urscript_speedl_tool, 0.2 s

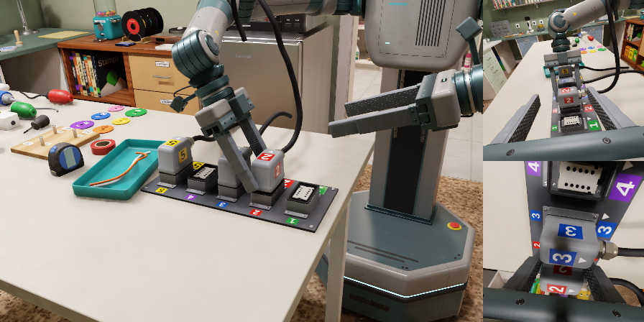R 20 385 723, 43 88 -21, 44 0 90, 72. L 162 244 647, -84 34 41, 44 0 90, 90. Camera 436, -2 44 90, 100 4 0

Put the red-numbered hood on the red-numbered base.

speedl(in_tool([-0.001, 0.000, -0.002, 0.00, 0.00, 0.00]), a=5) # right
rq_move(131) # right
speedl(in_tool([0.000, 0.000, 0.000, 0.00, 0.00, 0.00]), a=5) # left
rq_move(75) # left
